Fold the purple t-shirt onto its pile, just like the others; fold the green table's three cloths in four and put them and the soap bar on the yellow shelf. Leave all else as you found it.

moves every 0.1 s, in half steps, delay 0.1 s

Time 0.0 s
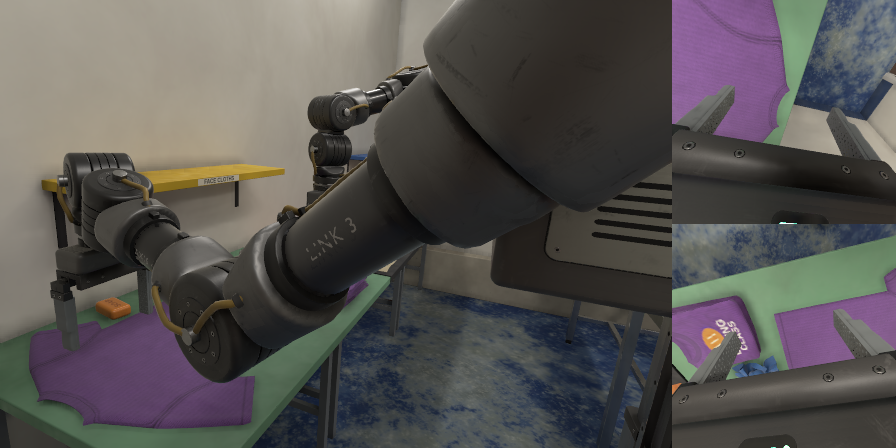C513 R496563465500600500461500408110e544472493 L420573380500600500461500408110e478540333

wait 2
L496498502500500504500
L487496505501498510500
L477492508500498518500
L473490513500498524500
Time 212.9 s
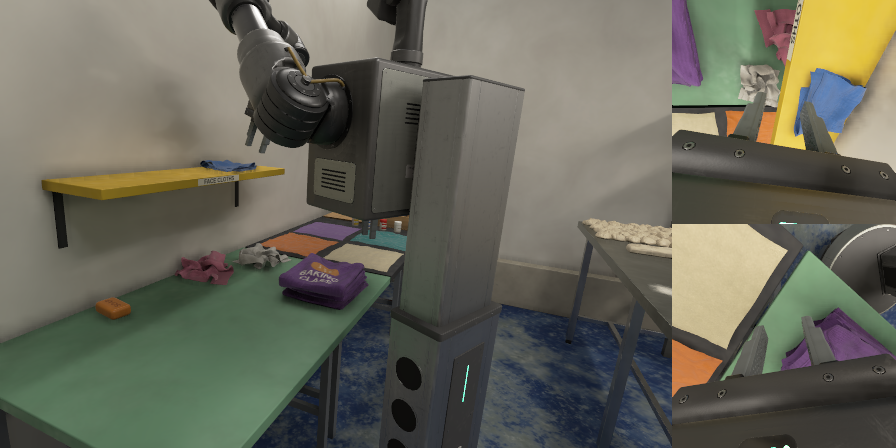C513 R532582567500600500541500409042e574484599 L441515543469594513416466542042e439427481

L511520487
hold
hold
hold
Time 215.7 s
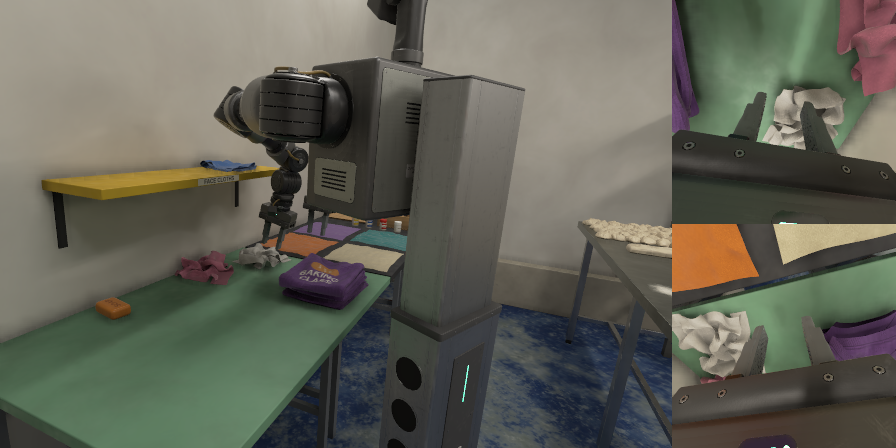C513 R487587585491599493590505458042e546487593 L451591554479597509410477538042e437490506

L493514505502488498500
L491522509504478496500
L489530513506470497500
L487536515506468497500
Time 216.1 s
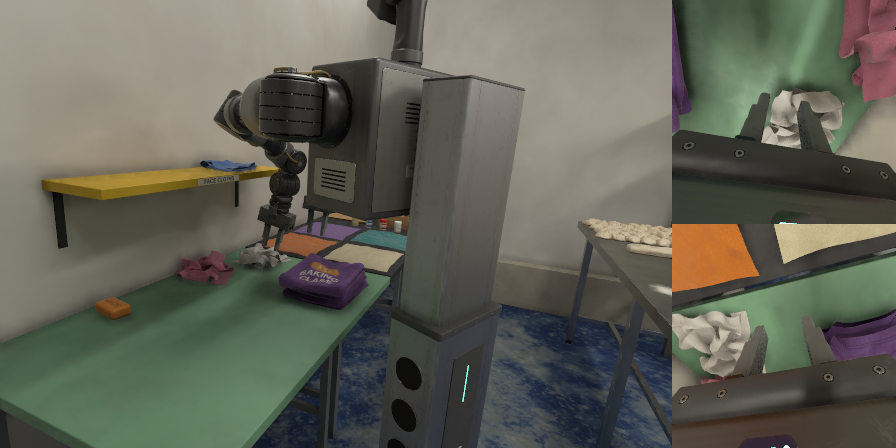C513 R486587585491599493590505458042e546488593 L450594555480598508407478530030e437493506

L489540513505470494500e502550496
L491544509505474494500e501556494
L491550505504480496500
L494550503502486498500
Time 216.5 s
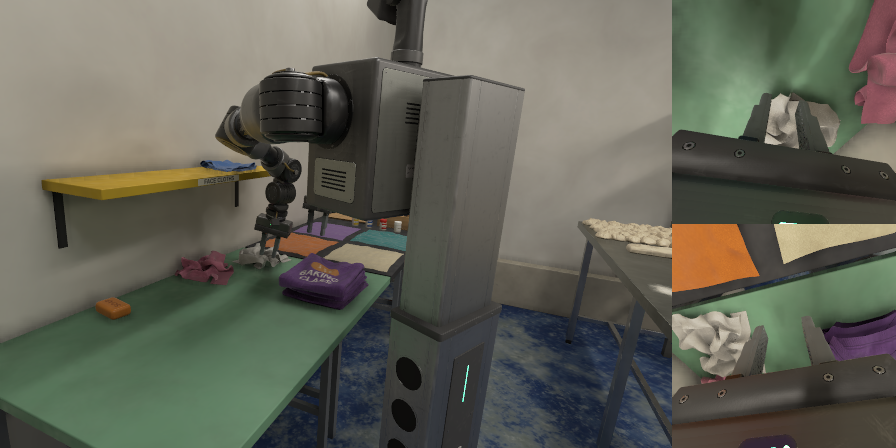C513 R486588585491599493590505457042e546488593 L448602558482598507402481509030e438502506

L496540502
L500524502
hold
hold
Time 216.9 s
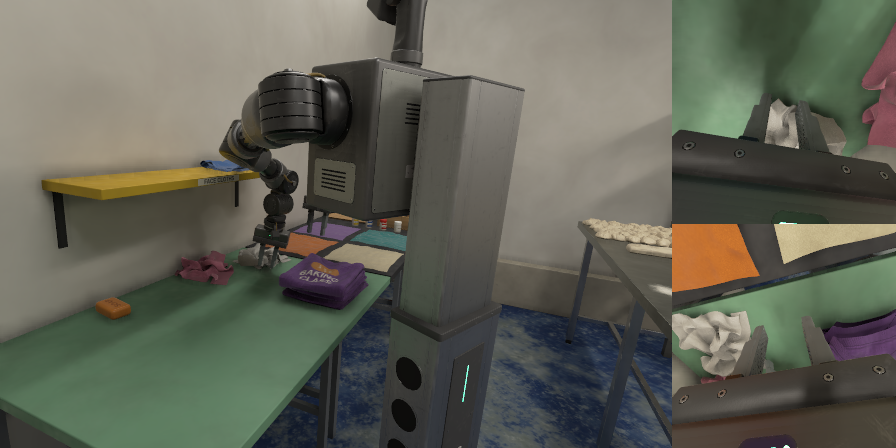C513 R486587585491599493590505457042e546488593 L447610558482598507402482502030e440510506

L500500498
hold
L502500500500500498510
L506502501498506498500
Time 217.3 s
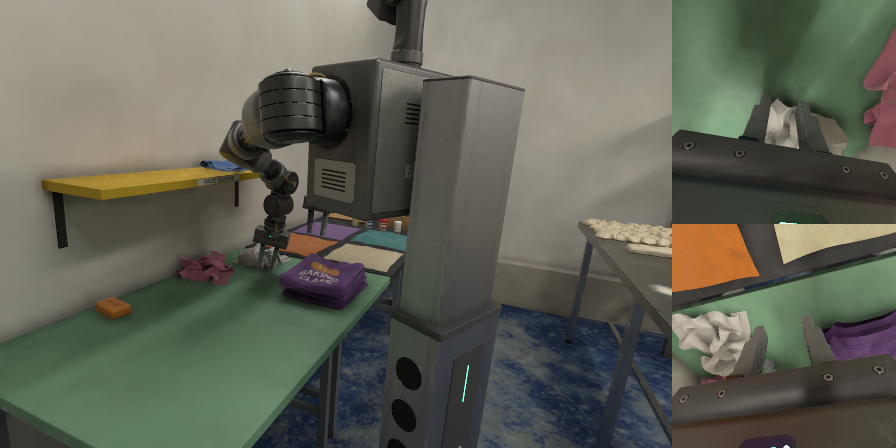C513 R486587585491599493590505457042e546488593 L447611558482598507402482503030e440510506

L510506501498510498500
L508512501498508498500e506516499
L502514500e504520496
Le502514498
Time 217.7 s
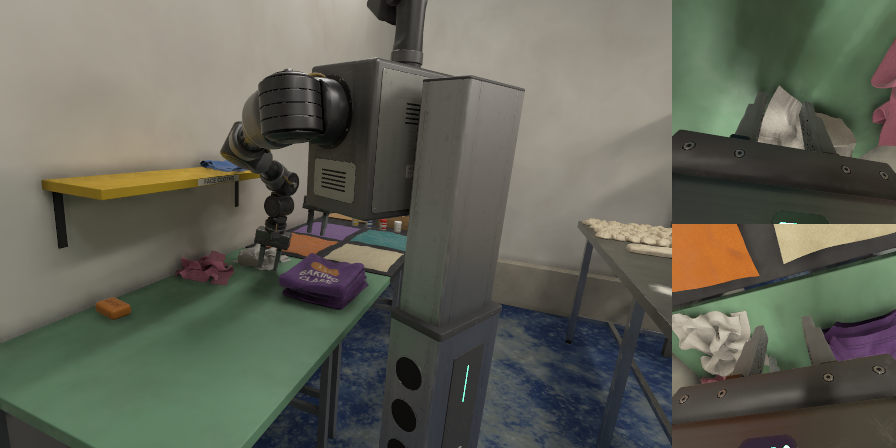C513 R486587585491599493590505457042e546488593 L449612558484598507402483508040e441511506

hold
hold
L502500500
hold
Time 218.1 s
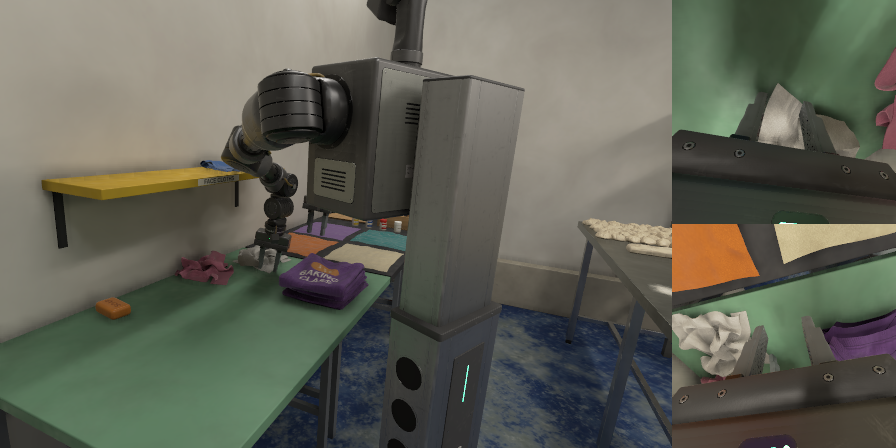C513 R486588585491599493590505457042e546488593 L448613558484599507402484508040e441513505

L500502500496502496500
L498506500489506489500
L500508500487506487500
L500508500493504491500
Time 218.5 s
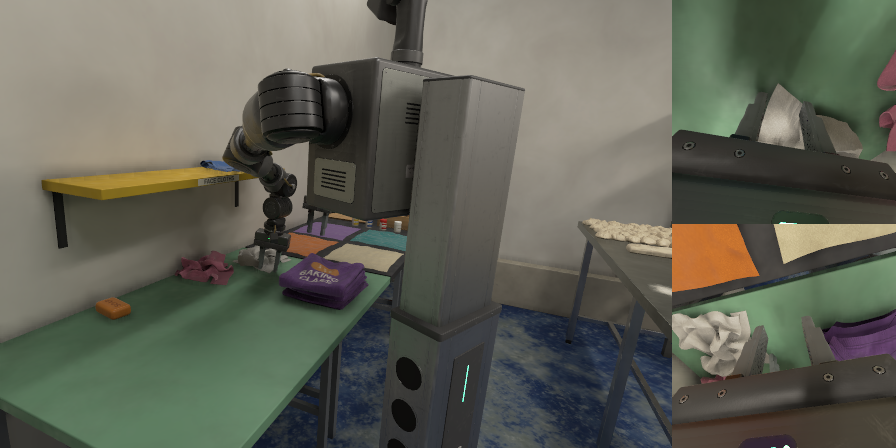C513 R486587585491599493590505457042e546488593 L448614558488599504401488510040e443514506

L500508500
hold
hold
hold
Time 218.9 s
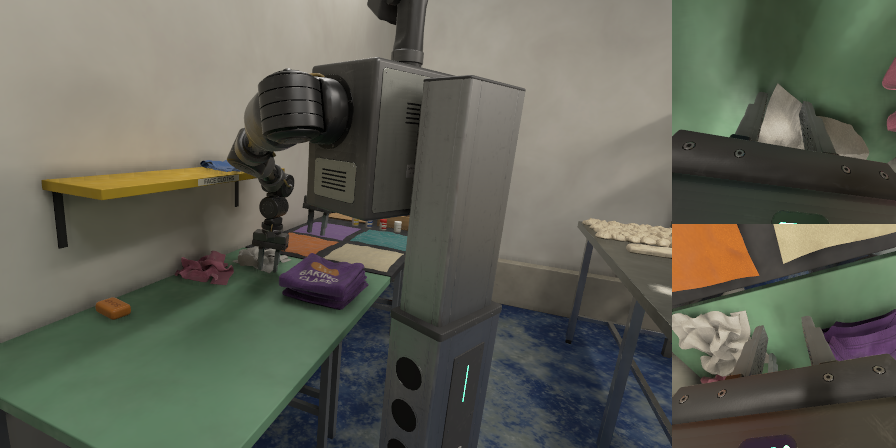C513 R486587585491599493590505457042e546488593 L448614559492600501401492512040e444514506

L496506500502500504493
L492506499501500506500
hold
hold
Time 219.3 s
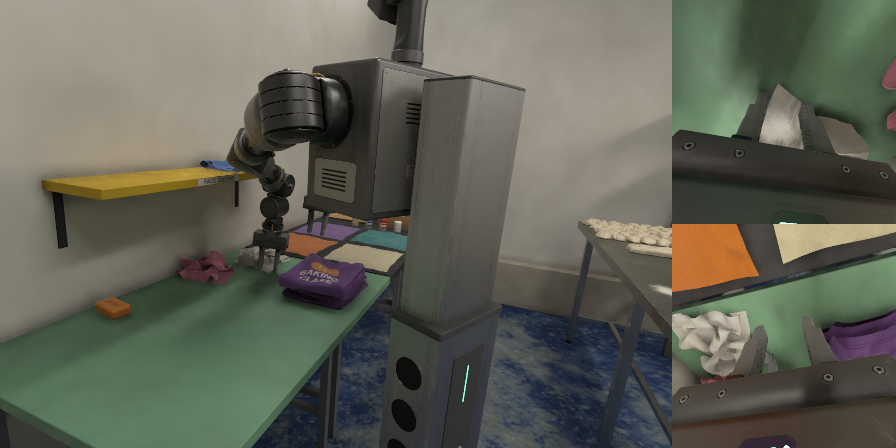C513 R487587585491599493590505457042e546488593 L449614558491600501401491512034e444514506

hold
hold
hold
hold
L486506501501498508490
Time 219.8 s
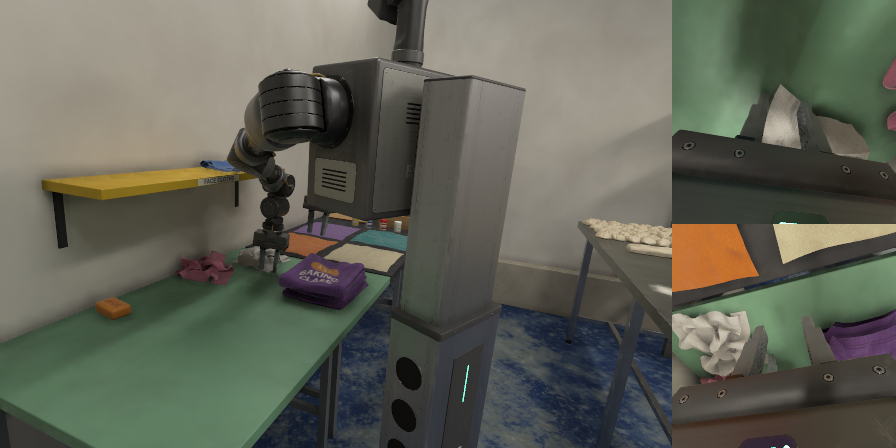C513 R487587585491599493590505457042e546488593 L449614558491600501401491512034e444514506

L482506502501498512500
hold
L486508501501500506497
hold
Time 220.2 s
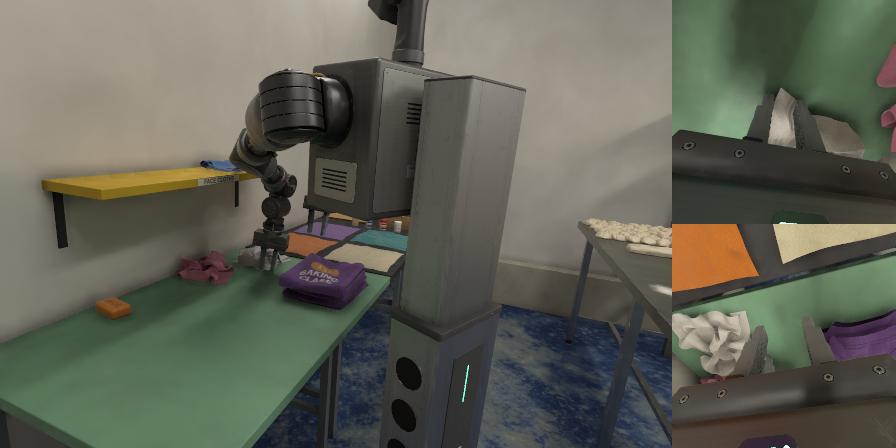C513 R487587585491599493590505457042e546488593 L447614559487599501402487512022e446514507

L492508499
hold
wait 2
L488508501501500510492
L484508500502500516500
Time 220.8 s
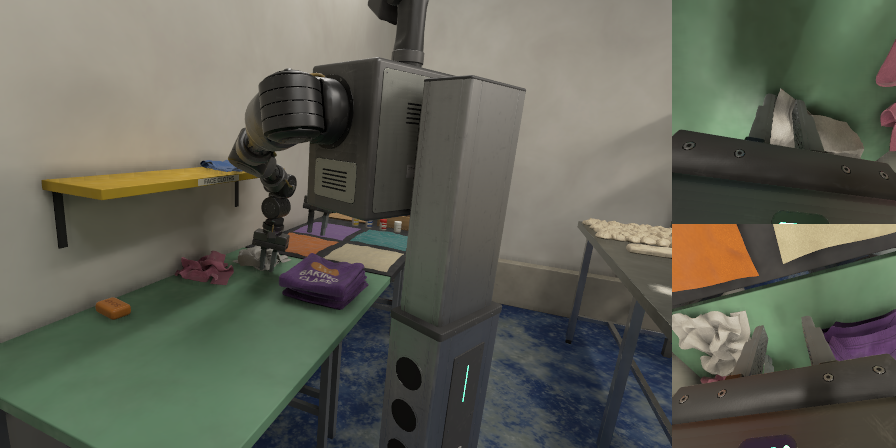C513 R487587585491599493590505457042e546488593 L447614559487599502402487512022e445514506

L482508500501498514500
hold
hold
hold
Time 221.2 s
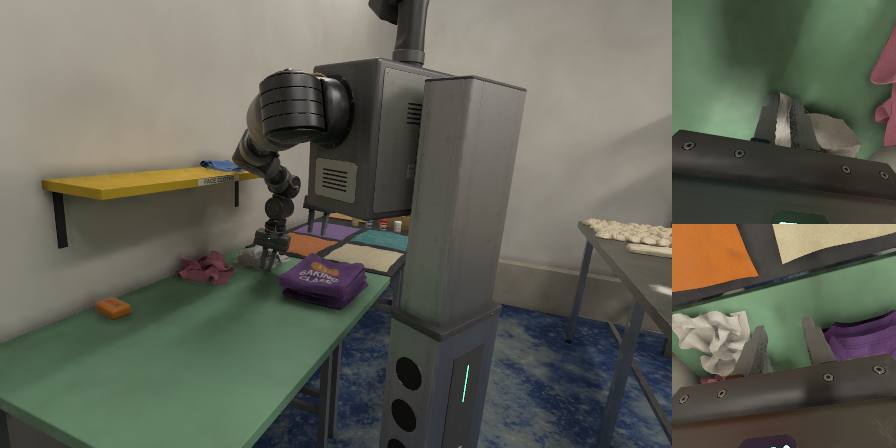C513 R487587585491599493590505457042e546488593 L447614559481598502403481512016e447514507

hold
hold
L484508500502500504492
L482508500502500504492
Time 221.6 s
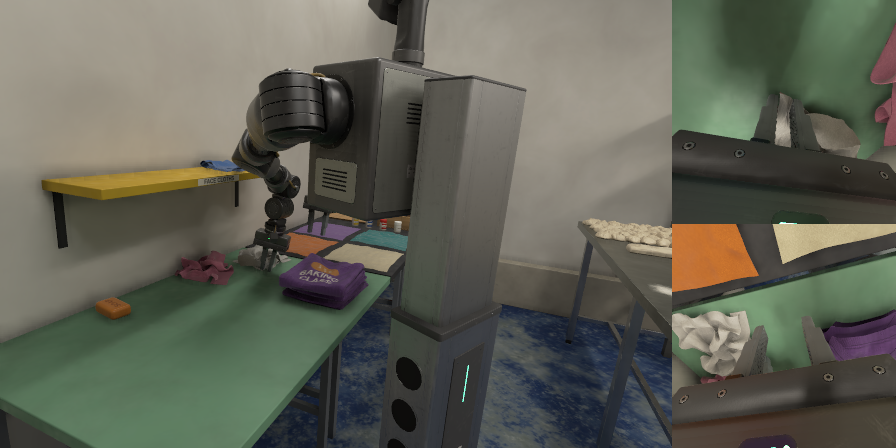C513 R487587585491599493590505457042e546488593 L447614559481598502403481512016e447514507

L482508500500498504492
hold
hold
L496506502502500502495
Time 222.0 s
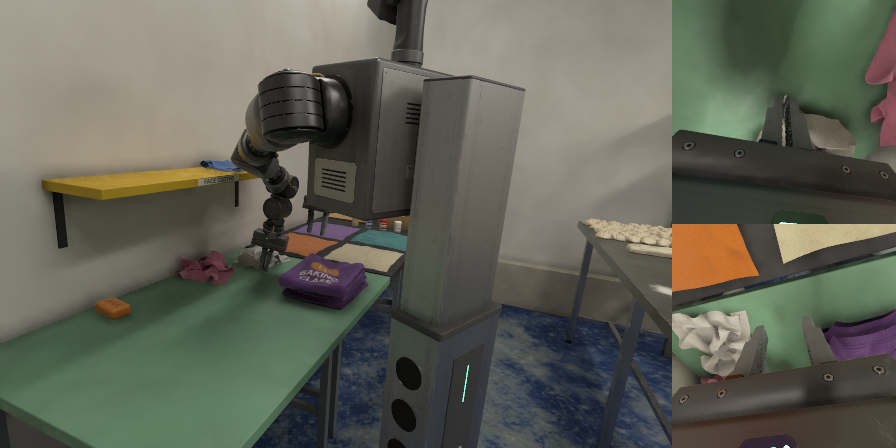C513 R486587585491599493590505458042e546488593 L445614559480598502403480512006e447514507

hold
hold
hold
hold
R492510501502502498500 L500496498504502498500
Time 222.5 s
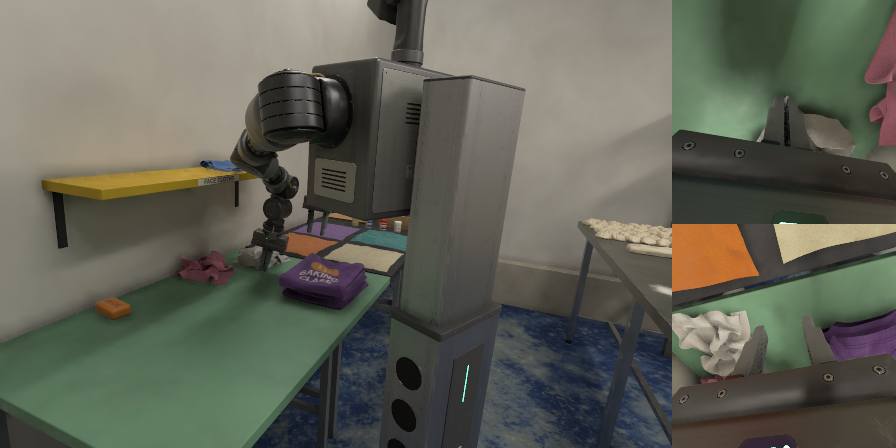C513 R486587585491599493590505458042e546488593 L445614559480598503403480512003e446514507

R484522502505506494500 L507486495506506497500
R474532501507510493500 L515476487509508493500
R468532499507512495500 L522474480507510493500
R464534497506512497500 L525474468505512492500
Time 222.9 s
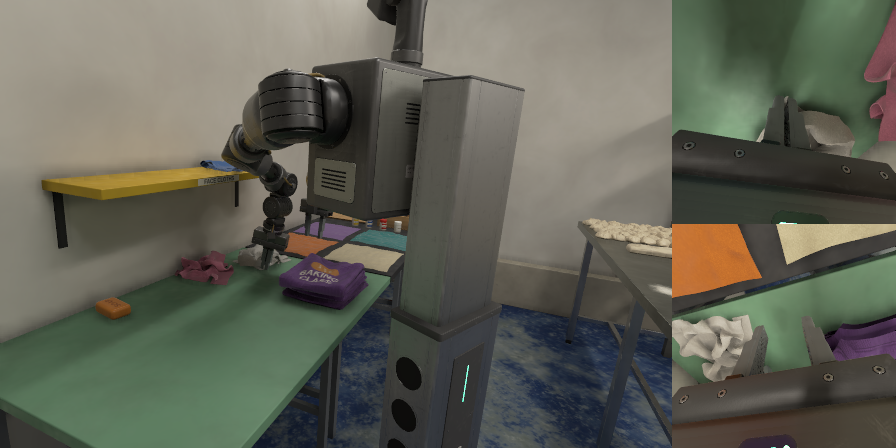C513 R483591586494600495589503454042e540490591 L446612558482598507403481514003e439512505

R464532497504512498500 L526480462501514492500
R464532495504512498500 L522488456499516492500
R467530493504510498500 L517496453499516494500
R469530493502508498500 L509498449499516494500
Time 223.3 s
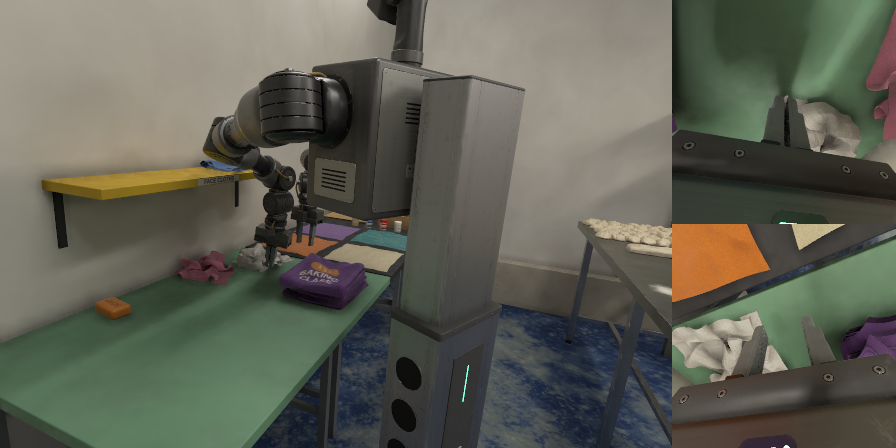C513 R476598585496600499584503447042e531496586 L451607550488599510404486523003e430508500

R475526494502508500500 L505500448498514496500
R482520494502506500500 L502500458498510496500
R488512497502504500500 L501500470498508498500
R494506499 L500500484
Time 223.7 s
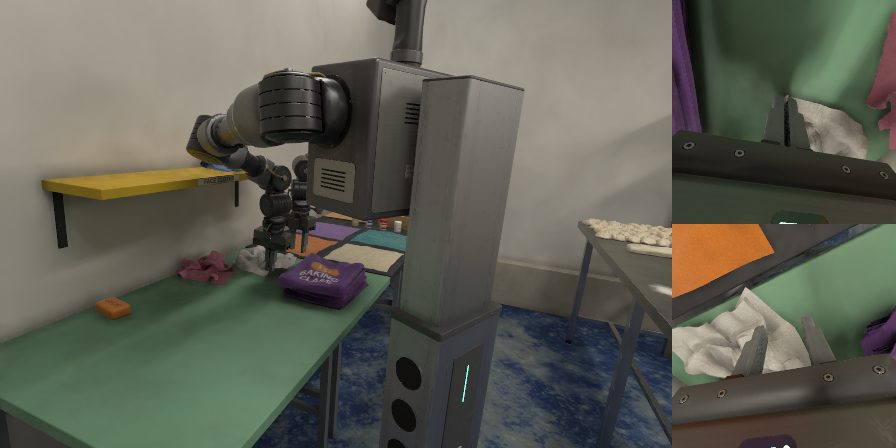C513 R471604583497600501581503442042e525501581 L453607540492599511406489533003e422508495

hold
hold
hold
R500500500
R500500498500496500500 L501498494
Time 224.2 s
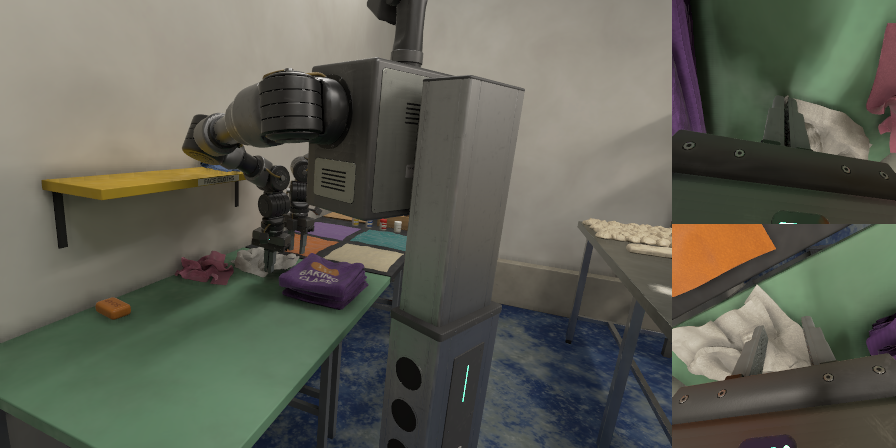C513 R470604583497600501581503441042e524502581 L453607538493599510407490535003e421508494

R500500496500490500500 L502496484500498498500
R501498494500482500500 L503492472498496496500
R499498492502476500500 L505490464498496496500
R499498490502474500500 L504490458498496496500
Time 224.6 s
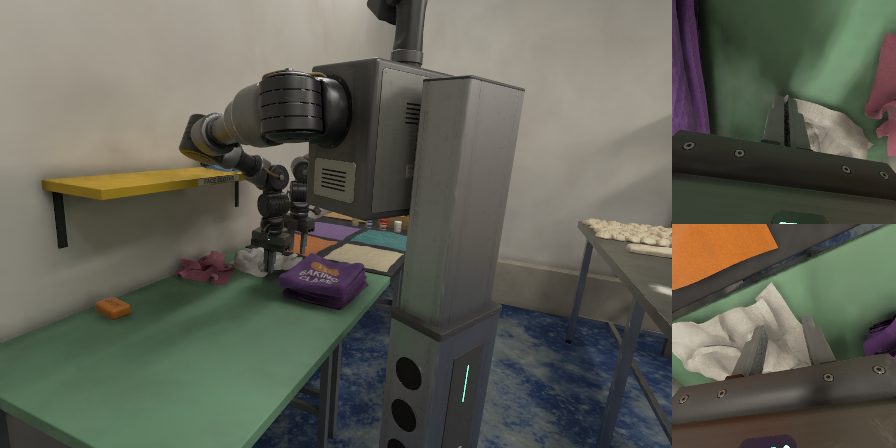C513 R470604583497600501585503447042e524502581 L453607535494599510406491533003e418507492

R501498490500476498500 L504494456498496496500
R501498490500476498500 L504496454498496496500
R499500490502476500500 L504496456498496496500
R499500492502480500500 L504496460
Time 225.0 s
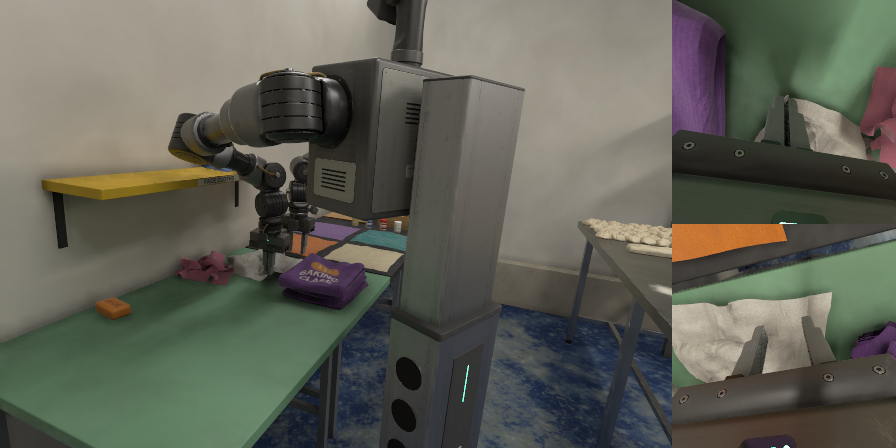C513 R470604581497600501593503463042e523500580 L454605527497600509405494531003e414508488

R499500492500486500500 L503496470498498498500
R500500496500492500500 L502498480
R500500498500496500500 L501500492500498500500
R500500500 L500500498
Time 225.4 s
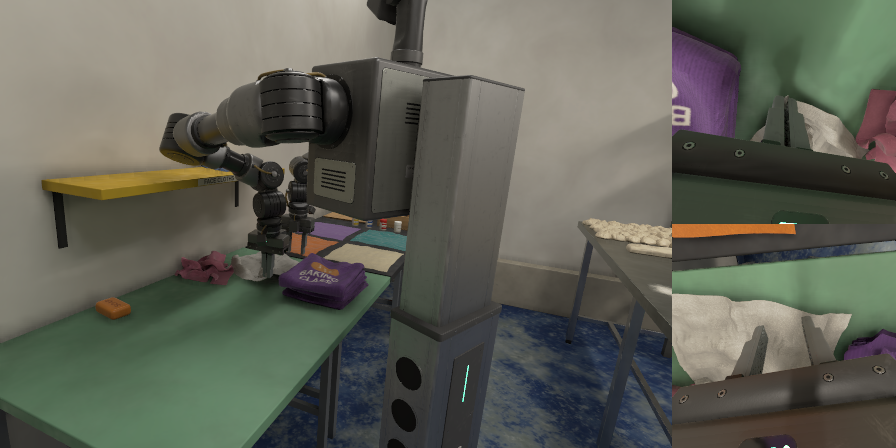C513 R470604579497600502596503474042e522499580 L455604520498600508404496529003e411508485

hold
hold
hold
R499518486503496506500e506506503
R497534474507492513500e512516505
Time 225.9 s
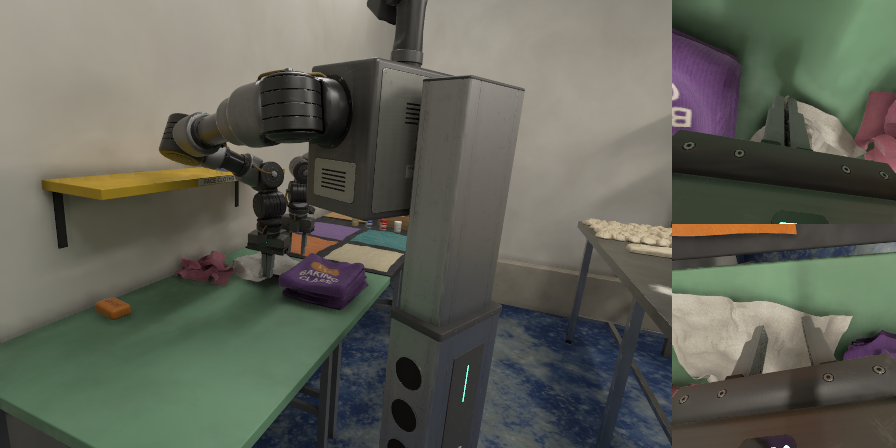C513 R470604579496600502597504475042e522499580 L454604520498600509404495528003e410508485

R497538474507494515500e514524505 Le502494504
R496532483505498513500
R499526494
R500520498
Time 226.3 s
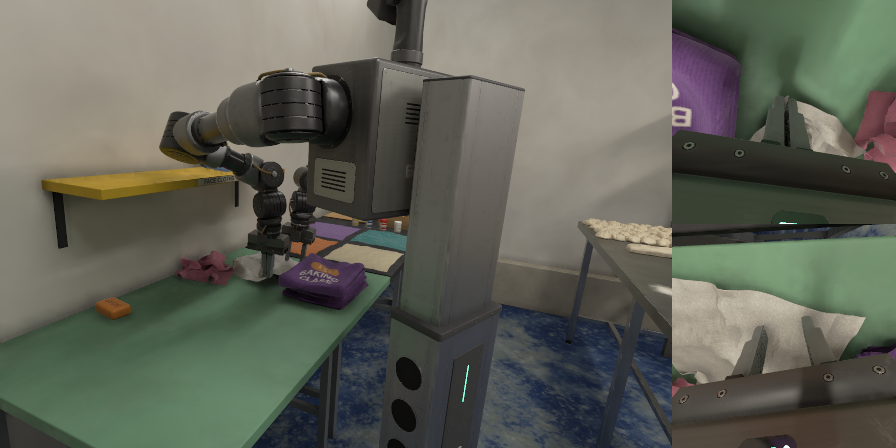C513 R469612575487599506597513478042e524504581 L455604520498600509404495528003e411507485

R500510500
R500504500
hold
hold
R494504503 L496502502
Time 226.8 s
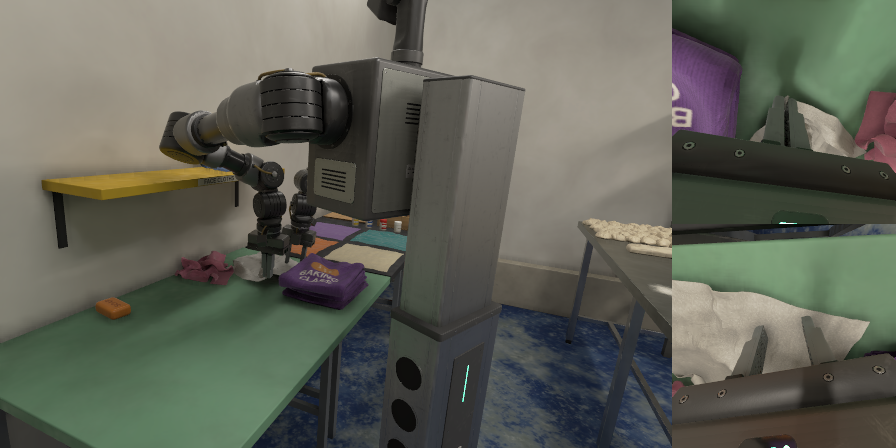C513 R469613575487599506597514478042e524505580 L455604520498600509404495528003e411507485

R485504509e495512493 L492502501500502500500
R477504512e495520491 L488504503
R473504513 L486504503500502500500
R470504515 L484504502500502502500
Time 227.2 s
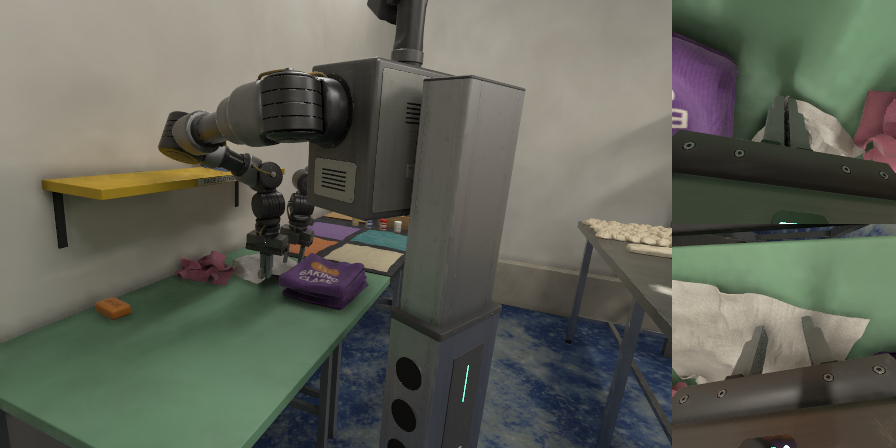C513 R466613576488599505597513478042e524507579 L453605520498600509405495529003e410507484

R468504517 L483504504
R468504515 L483504504500502502500
R470504515 L486504503
R475504514 L488502503502502500500
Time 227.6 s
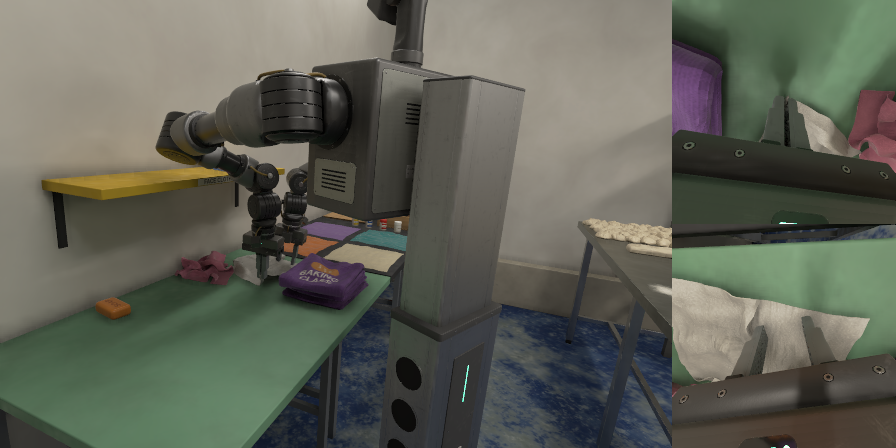C513 R460613579488599505597513478042e519509575 L450606521497600509405494530003e409507483

R481504510 L492502501502502500500
L496502502
hold
hold
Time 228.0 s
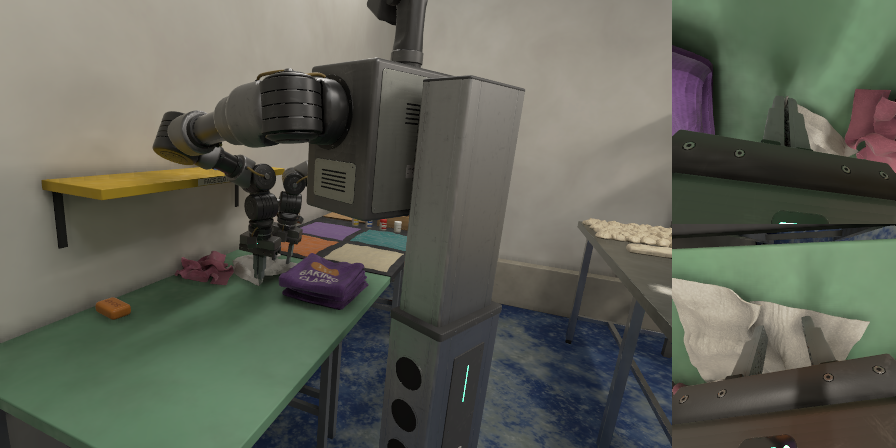C513 R457613581488599505597513478042e516510573 L448606521496599510405494532003e408507482

R498504502 L500500500
hold
hold
hold
hold
